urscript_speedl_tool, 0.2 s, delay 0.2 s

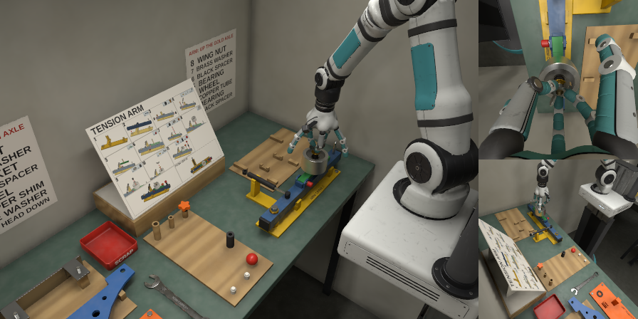R 273 772 1073, -1 100 0, 9 0 100, 16, tips 0 -13 146, 89 -29 145, 11 15 146, -10 15 146, -89 -29 145. Base. Camera 953, 1 61 79, 100 -2 0

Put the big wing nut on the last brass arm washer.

speedl(in_tool([0.000, 0.000, 0.000, 0.00, 0.00, 0.00]), a=5)
rq_move(225)
set_thumb([0.000, -0.006, -0.002])
set_index([0.000, 0.000, 0.000])
set_middle([0.005, 0.004, -0.004])
set_ring([-0.006, 0.004, 0.000])
set_little([0.000, 0.000, 0.000])
set_base([0.000, 0.000, 0.00])
